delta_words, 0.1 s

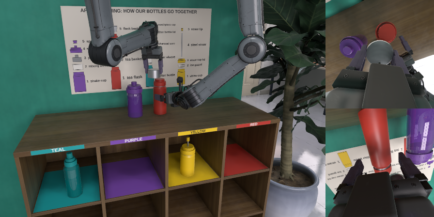R 11 338 1226, -46 14 87, -88 1 -47, 94. L -46 209 1238, 7 97 24, 96 -1 -27, 65. Base. Camera 1354, 0 32 95, 100 0 0

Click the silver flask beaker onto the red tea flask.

R right 0 tipaway 0 L right 25 down 7 away 36 tipaway 1 cw 6 close 10 B500500500
